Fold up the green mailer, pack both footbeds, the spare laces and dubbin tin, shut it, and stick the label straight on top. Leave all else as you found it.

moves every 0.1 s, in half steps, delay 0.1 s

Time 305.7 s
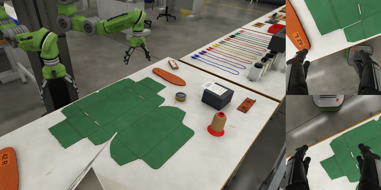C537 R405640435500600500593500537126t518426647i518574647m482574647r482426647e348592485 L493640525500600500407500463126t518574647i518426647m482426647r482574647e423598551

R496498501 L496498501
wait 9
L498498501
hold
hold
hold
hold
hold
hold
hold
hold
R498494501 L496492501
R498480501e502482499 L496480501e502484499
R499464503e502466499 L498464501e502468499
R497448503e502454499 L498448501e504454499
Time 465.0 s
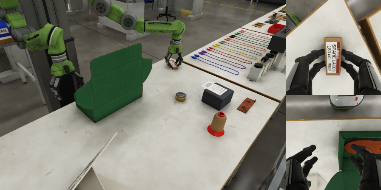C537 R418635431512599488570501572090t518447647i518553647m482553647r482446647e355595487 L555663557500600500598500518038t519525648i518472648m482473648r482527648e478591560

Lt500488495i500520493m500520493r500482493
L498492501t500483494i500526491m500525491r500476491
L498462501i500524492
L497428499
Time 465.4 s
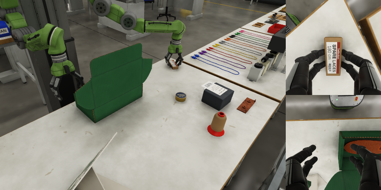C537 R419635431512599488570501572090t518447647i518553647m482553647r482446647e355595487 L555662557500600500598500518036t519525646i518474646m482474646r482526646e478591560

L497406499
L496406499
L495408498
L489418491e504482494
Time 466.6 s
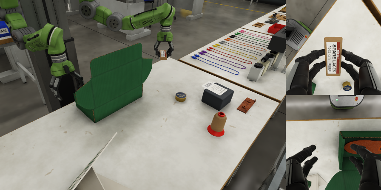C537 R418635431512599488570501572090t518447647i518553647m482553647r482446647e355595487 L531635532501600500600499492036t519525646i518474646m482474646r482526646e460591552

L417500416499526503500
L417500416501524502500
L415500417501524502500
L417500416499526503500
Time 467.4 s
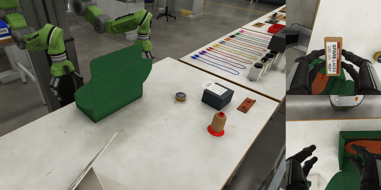C537 R418635431512599488570501572090t518447647i518553647m482553647r482446647e355595487 L499635499501600501591500458036t519525646i518474646m482474646r482526646e441593545

Re497494503 L419498418499524503500
L419498418499524503500
L419496418498524501500
L417500418498526501500
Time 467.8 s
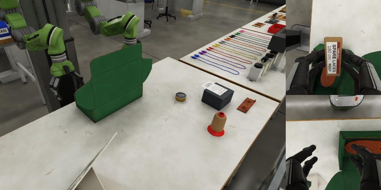C537 R418636431512599488570501572090t518447647i518553647m482553647r482446647e355595487 L483635481501600500582500443036t519525646i518474646m482474646r482526646e437594540

L420500420498526501500
L424498425499524503500
L450498452499514503500
L480498484498506501500
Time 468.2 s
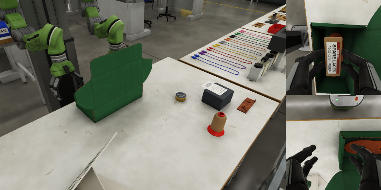C537 R418636431512599488570501572090t518447647i518553647m482553647r482446647e355595487 L467635465500600500571500430036t519525646i518474646m482474646r482526646e435592533

hold
hold
hold
hold
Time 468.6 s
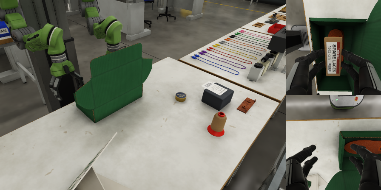C537 R418635431512599488570501572090t518447647i518553647m482553647r482446647e355595487 L466635465500600500570500429036t519525646i518474646m482474646r482526646e434592532

L503500501
hold
hold
hold
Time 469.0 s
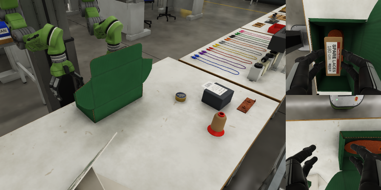C537 R418636431512599488570500572090t518447647i518553647m482553647r482446647e355595487 L467635465500600500570500429036t519525646i518474646m482474646r482526646e434592532

L507524496
L513550489
L513564487
L509560490
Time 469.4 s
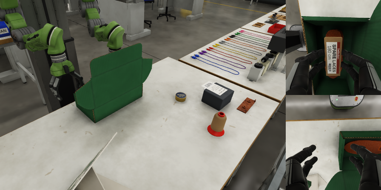C537 R418635431512599488570501572090t518447647i518553647m482553647r482446647e355595487 L469642463500600500570500429036t519525646i518474646m482474646r482526646e435594531

L503558497
L501554502
L499546503
L499534503
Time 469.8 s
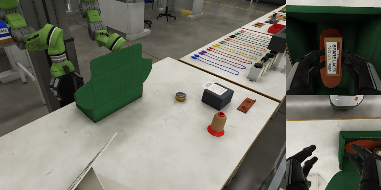C537 R418636431512599488570500572090t518447647i518553647m482553647r482446647e355595487 L470653462500600500570500429036t519525646i518474646m482474646r482526646e435599530

L498520501
hold
hold
hold
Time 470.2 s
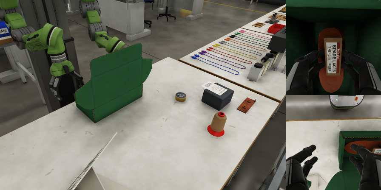C537 R418635431512599488570500572090t518447647i518553647m482553647r482446647e355595487 L470656462501600500570499429035t519525646i518474646m482474646r482526646e435601531

Lt500492498i500512497m500512497r500488497
Lt500501500i500501500m500501500r500499500
Li500499500m500499500r500501500
Lt500501500m500499500r500501500
Lt500501500i500498501m500498500r500501500
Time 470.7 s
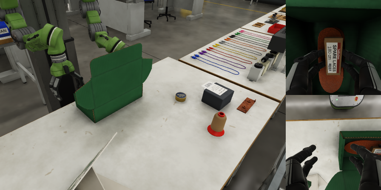C537 R418636431512599488570500572090t518447647i518553647m482553647r482446647e355595487 L470657462501600500570500429039t519527646i518473645m482473647r482529647e435601530

Lt500502500i500497501m500498500r500502500
Lt500505500i500493502m500495500r500505500
Lt500505500i500491502
Li500490502r500502500
Lt499501500i500489502
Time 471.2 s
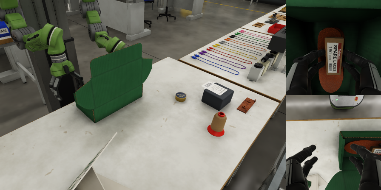C537 R418635431512599488570500572090t518447647i518553647m482553647r482446647e355595487 L470657462500600500570500429044t519532647i518472645m482469647r482532647e435601530

L498488505i500489502
L498460505
L497434503i500497501
L494426506i500504500
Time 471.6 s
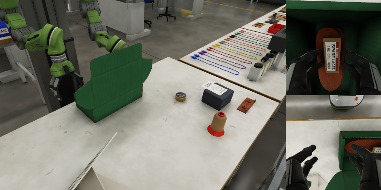C537 R418636431512599488570500572090t518447647i518553647m482553647r482446647e355595487 L470653462500600500570500429056t518533647i518462647m482467647r482533647e435600531

L489426512i500506499
L484428516
L486442515
L492470509
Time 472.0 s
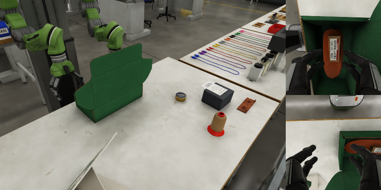C537 R418635431512599488570500572090t518447647i518553647m482553647r482446647e355595487 L468639464500600499570499429051t518533646i518466647m482467647r482533647e434594532

hold
hold
L529500535502496499500t500503500i500498500m500497500r500503500
L557498569500494500500t500508500i500492500m500491500r500509500e509512533
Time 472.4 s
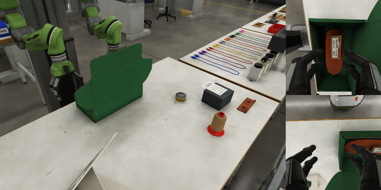C537 R418635431512599488570500572090t518447647i518553647m482553647r482446647e355595487 L467635465500600499570499429051t518533646i518466646m482467647r482533647e434592532

Re498496501 L575498589500492500500t500514500i500487500m500486500r500514500e512510542
L575500591500492500500i500488500m500488500r500512500e513504538
L575500589502492499500e513500533
L574502587502492499500e516504528
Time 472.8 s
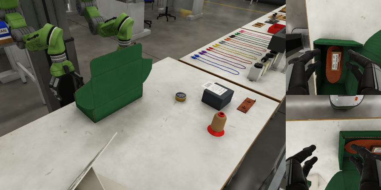C537 R418635431512599488570500572090t518447647i518553647m482553647r482446647e355595487 L480635480500600499574499433074t518545647i518456647m482456647r482544647e436594540

R498500501 L575498582502492499500e518502523
Re500502500 L573498583500492500500e518494521
L573498585502492499500e522494520
L573498585501492497500e527498516
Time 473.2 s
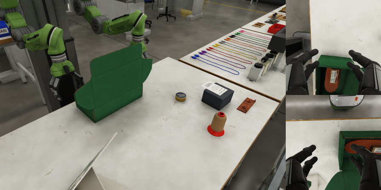C537 R418636431512599488570500572090t518447647i518553647m482553647r482446647e355595487 L496635497499600499578500437079t518547646i518453647m482453647r482547647e439594545

L578500579501492497500e535500511
L583502571501492497500
L594504559501492497500
L598508547501492497500
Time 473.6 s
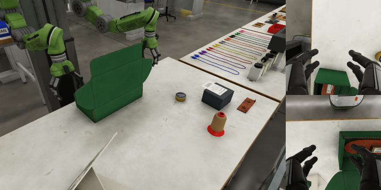C537 R418635431512599488570500572090t518447647i518553647m482553647r482446647e355595487 L512635514500600500581500441079t518547646i518453647m482453647r482547647e446593548

L603508541500492500500
L603508541499492498500
L603506541501492496500
L603506541501492496500
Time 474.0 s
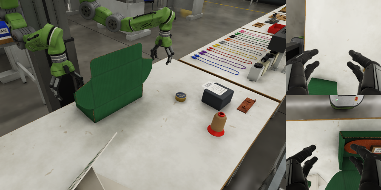C537 R418636431512599488570500572090t518447647i518553647m482553647r482446647e355595487 L533637523498600500584501446079t518547646i518453647m482453647r482547647e462591547

L605506540501492497500
Re502498499 L595506537501494496500e580468505
L561502524501496496500
L522498507
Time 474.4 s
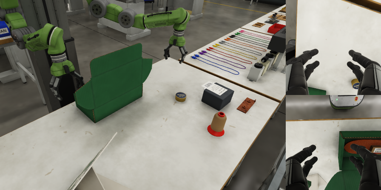C537 R418635431512599488570501572090t518447647i518553647m482553647r482446647e355595487 L554640532498600500587501451079t518547646i518453647m482453647r482547647e479584548

hold
hold
hold
hold
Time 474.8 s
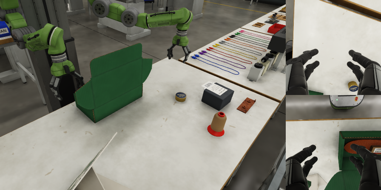C537 R418635431512599488570501572090t518447647i518553647m482553647r482446647e355595487 L556640533500600500587500451079t518547646i518453647m482453647r482547647e481583549

L499498496
L498498494
hold
hold
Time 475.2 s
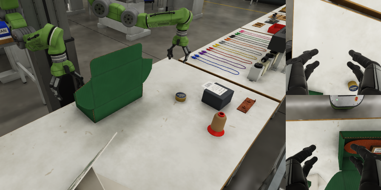C537 R419636431512599488570501572090t518447647i518553647m482553647r482446647e355595487 L557640532500600500587500451079t518547646i518453647m482453647r482547647e481583548

hold
B502500496
B509501484
B518502465
B526503448
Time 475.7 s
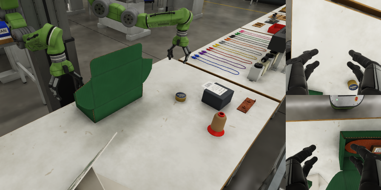C537 R417635430512599487571501571090t518447647i518553647m482553647r482446647e355595487 L557639529500600500587500450079t518547646i518453647m482453647r482547647e482583546

B531503438
B532503437
B529502442
B522502455
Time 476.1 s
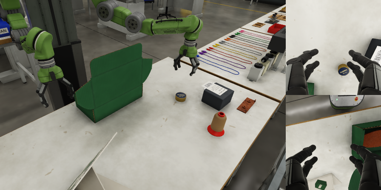C537 R409636416509599486581501558090t518447647i518553647m482553647r482446647e356595482 L563640491500600500577500437079t518547646i518453647m482453647r482547647e491583520

B513501473
hold
hold
hold
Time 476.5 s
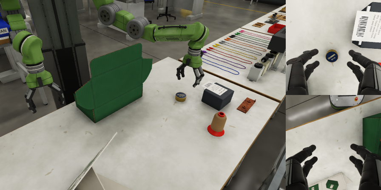C537 R402636408508599485586500551090t518447647i518553647m482553647r482446647e355595481 L562640470500600501571500430079t518547646i518453647m482453647r482547647e493583506

hold
hold
hold
hold
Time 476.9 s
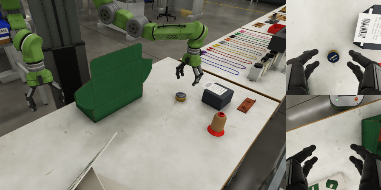C537 R402635410508599485586501551090t518447647i518553647m482553647r482446647e355595480 L562640471500600500572500430079t518547646i518453647m482453647r482547647e493583506

hold
hold
hold
L480524486
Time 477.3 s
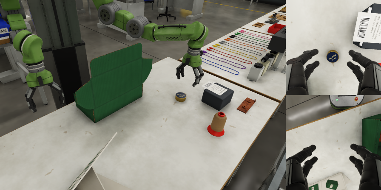C537 R402636409508599485586501551090t518447647i518553647m482553647r482446647e355595480 L562640471500600500571500430079t518547646i518453647m482453647r482547647e493583506

L464552470
L457566466
L462560471
L473556482
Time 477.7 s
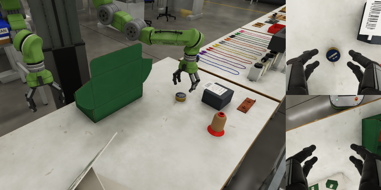C537 R402636409508599485586501551090t518447647i518553647m482553647r482446647e355595480 L557648466500600500571500430079t518547646i518453647m482453647r482547647e490587505

L482552491
L491548499
L496544499
L498526501
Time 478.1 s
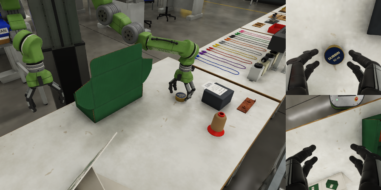C537 R402635409508599485586501551090t518447647i518553647m482553647r482446647e355595480 L553659463500600500571500430079t518547646i518453647m482453647r482547647e488591504

L498508501
hold
L496498501
hold
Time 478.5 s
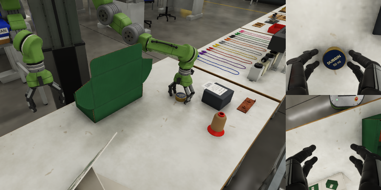C537 R402636409508599485586501551090t518447647i518553647m482553647r482446647e355595480 L553663463500600500571500430079t518547646i518453647m482453647r482547647e488592504

hold
L499498503500498500500
hold
hold
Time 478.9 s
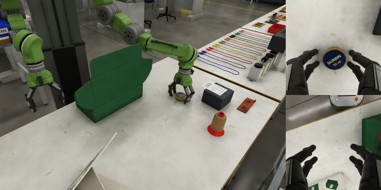C537 R402635409508599485586501551090t518447647i518553647m482553647r482446647e355595480 L553663463500600500572500431079t518547646i518453647m482453647r482547647e488592504

L496496501
hold
hold
Lt500494500i500506500m500505500r500495500
Lt500488500i500511500m500511500r500489500
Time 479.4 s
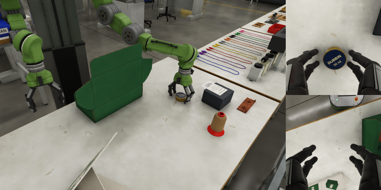C537 R402635409508599485586501551090t518447647i518553647m482553647r482446647e355595480 L553663464500600500572500431079t518547646i518453647m482453647r482547647e488592504

Lt500488500i500512500m500512500r500488500
Lt500488500i500512500m500512500r500488500
Lt500488500i500512500m500512500r500488500
Lt500499500i500502500m500503500r500497500
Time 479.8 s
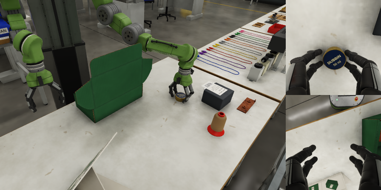C537 R402636409508599485586501551090t518447647i518553647m482553647r482446647e355595480 L553663464500600500572500431054t518535647i518464647m482464647r482536647e488592504

Lt500494499i500510498m500510498r500490498
Lt500488497i500518495m500518495r500483495
Lt500483495i500524493m500524493r500477493
Lm500522493
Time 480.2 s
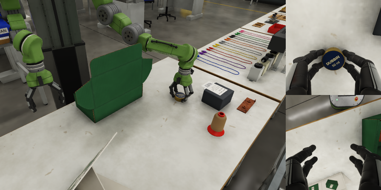C537 R402636409508599485586501551090t518447647i518553647m482553647r482446647e355595480 L553663464500600500572500431044t518530647i518470646m482471646r482530646e488592504

L498478501
L498440501t500486496
L498410501
L496400501
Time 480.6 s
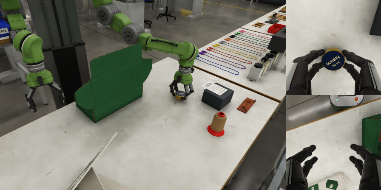C537 R402636409508599485586501551090t518447647i518553647m482553647r482446647e355595480 L553658463500600500572500431042t518529646i518471646m482471646r482529646e487591504

L497402503
L502408506
L503428509
L502462506
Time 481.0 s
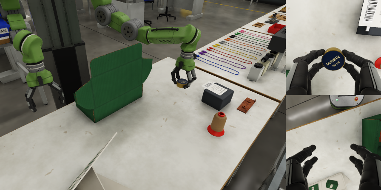C537 R402635409508599485586501551090t518447647i518553647m482553647r482446647e355595480 L553639464501600500572499431042t519529646i518471646m482471646r482529646e487586504

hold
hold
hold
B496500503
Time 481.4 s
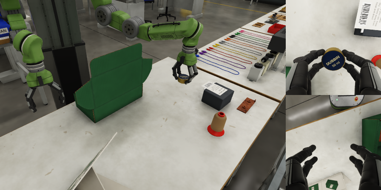C537 R402636409508599485586501551090t518447647i518553647m482553647r482446647e355595480 L554635465500600500572500431042t519529646i518471646m482471646r482529646e488583504

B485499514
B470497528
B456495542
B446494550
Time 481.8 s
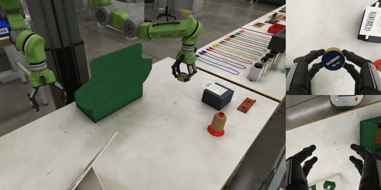C537 R404636413508599486584500554090t518447647i518553647m482553647r482446647e353595484 L554636474500600501575501433040t519528646i518472646m482473646r482528646e486583513

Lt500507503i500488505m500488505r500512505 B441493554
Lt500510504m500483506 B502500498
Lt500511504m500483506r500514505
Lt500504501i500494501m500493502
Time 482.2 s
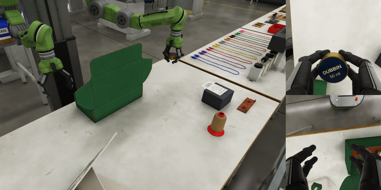C537 R403633436511598485577501564090t518447647i518553647m482553647r482446647e347595495 L543633516500600498582499443027t518523646i518480645m482480645r482520645e474584540

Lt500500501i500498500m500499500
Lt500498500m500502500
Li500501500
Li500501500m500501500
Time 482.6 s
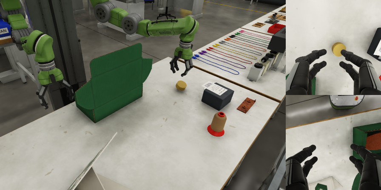C537 R409639417508599488581501559090t518447647i518553647m482553647r482446647e352595488 L555639487498600503578503438036t518526647i518474646m482474647r482525647e482583525

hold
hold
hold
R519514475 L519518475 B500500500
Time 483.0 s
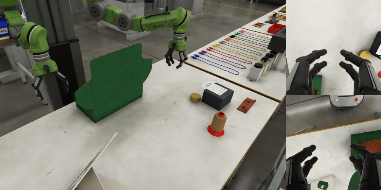C537 R401633428511598485580500560090t518447647i518553647m482553647r482446647e349595491 L546632499501600499579498439034t518525647i518475646m482475647r482525647e479584528

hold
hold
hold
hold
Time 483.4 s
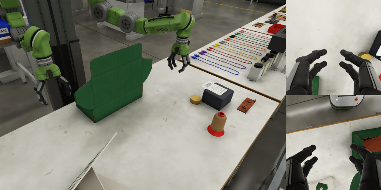C537 R405636423509599487580501560090t518447647i518553647m482553647r482446647e350595490 L550636494499600501579501438034t518525647i518475646m482475647r482525647e480583528

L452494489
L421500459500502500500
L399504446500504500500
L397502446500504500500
